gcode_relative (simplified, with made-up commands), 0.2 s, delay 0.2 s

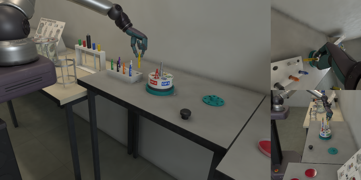R 608 -102 133, -24 -25 -94, 65 -76 4, 1, tips 15 34 124, 16 56 126, 7 43 70, -9 41 62, -21 39 56. Base. Camera -222 -680 422, 73 53 -43, 59 -80 2

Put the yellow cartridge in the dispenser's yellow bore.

G91 G1 X-2.0 Y-39.5 Z17.2 A0.0 B0.0 C-0.5 S0.0
M100 (middle) 0.0 0.1 -1.7
M100 (little) -0.2 -0.1 -1.2
